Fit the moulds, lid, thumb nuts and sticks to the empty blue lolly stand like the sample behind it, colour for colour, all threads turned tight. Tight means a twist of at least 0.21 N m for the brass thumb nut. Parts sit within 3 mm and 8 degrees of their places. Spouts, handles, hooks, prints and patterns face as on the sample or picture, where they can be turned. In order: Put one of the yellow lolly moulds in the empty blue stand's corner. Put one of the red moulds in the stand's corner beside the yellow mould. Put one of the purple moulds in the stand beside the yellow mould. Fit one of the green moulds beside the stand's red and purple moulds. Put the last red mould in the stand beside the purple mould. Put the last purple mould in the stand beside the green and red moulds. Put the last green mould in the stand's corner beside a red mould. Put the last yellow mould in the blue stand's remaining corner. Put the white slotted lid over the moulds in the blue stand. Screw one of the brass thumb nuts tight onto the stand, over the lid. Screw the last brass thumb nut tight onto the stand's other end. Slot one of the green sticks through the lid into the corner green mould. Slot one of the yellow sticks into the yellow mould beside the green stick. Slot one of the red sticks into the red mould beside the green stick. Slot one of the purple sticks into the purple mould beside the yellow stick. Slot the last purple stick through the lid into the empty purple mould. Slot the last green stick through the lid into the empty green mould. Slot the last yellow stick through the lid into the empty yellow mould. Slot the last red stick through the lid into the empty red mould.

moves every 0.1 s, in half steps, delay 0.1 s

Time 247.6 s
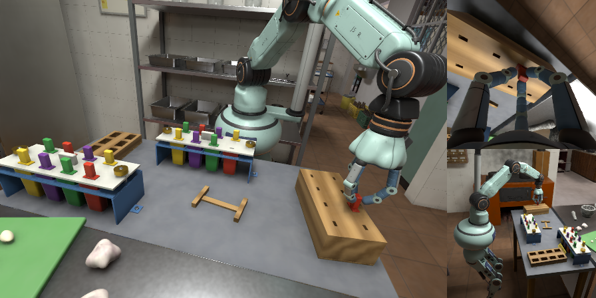C527 R579570340499600500492500400015t500484646i514508647m487508647e553474415

Rt500504500i498499500m502499500
Rt500504501i501500500m499500500
Rt500502499i495498498m505498498
Rt500506497i488494494m512494494
Rt500509494i483490490m518490490
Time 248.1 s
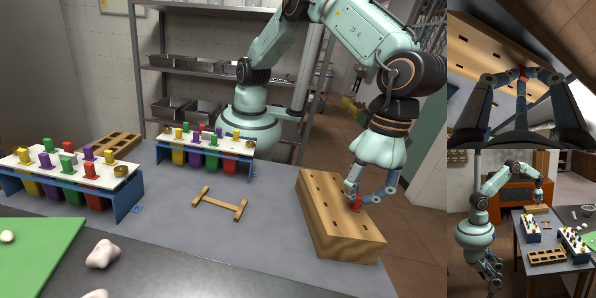C527 R579570340499600500492500400011t500488646i513507647m488506647e553474416

R500498500t500510494i483491490m517491490
R500484500
R500464500i483493490m516493490
R500438500
R497418503
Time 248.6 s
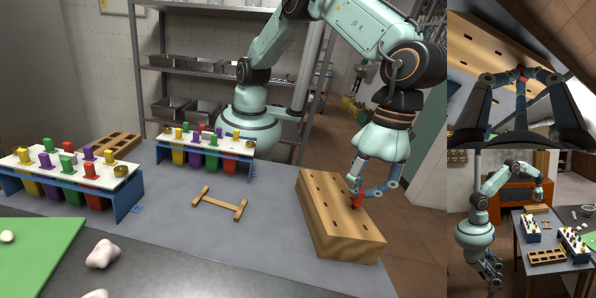C527 R579563340499600500492500400008t500489645i512506646m490505646e552471417

R486414509502492500500
R472422520502482500500
R450450535500470500500
R431472548500460500500
R422484554500454500500
